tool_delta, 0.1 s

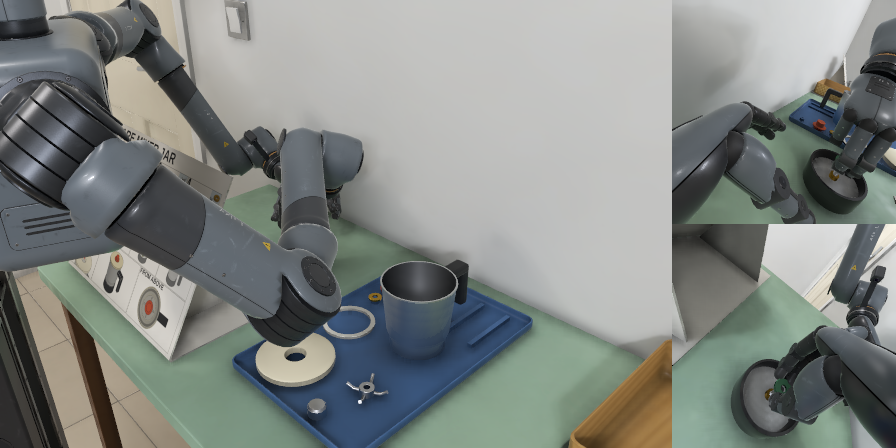R -89 556 1017, 0 100 -1, -62 0 79, 18, tips 17 30 123, 25 64 124, 6 65 125, -14 43 57. L -84 551 1133, 2 55 -83, -100 9 4, 96, tips 17 13 122, 29 -106 123, 6 -107 125, -13 -40 67. Base. Camera 618, -2 45 89, 100 4 0

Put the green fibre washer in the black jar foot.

R500499501500500500485t500506499i500499500m500495498r500500500 L500500500t500500500i500500500m500500500r500500500 B500500500
